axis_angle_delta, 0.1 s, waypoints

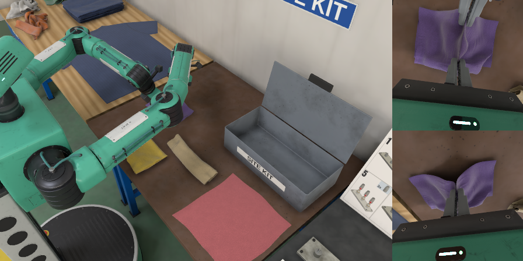R 681 63 63, -27 -1 -96, 5 -100 0, 3. L 593 60 66, 40 2 -92, 5 -100 0, 4. Base. Camera 48 -903 1012, 42 56 -71, 78 -62 -2

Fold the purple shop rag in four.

right position: -0.8 0.6 4.0; gripper: 0.7
left position: -0.8 0.6 4.0; rotation: 0.11 -0.20 -0.97 0.8; gripper: 0.0
base: 0.0 0.0 0.0
